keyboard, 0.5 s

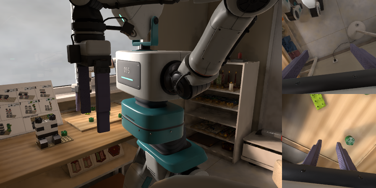R -389 390 1272, -5 100 -6, 89 2 -45, 44. L -108 151 443, 0 100 0, 49 0 -87, 128. Base. Camera 467, 0 22 98, 100 0 0

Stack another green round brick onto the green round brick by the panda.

R> d13 w120 i2 q11 l1
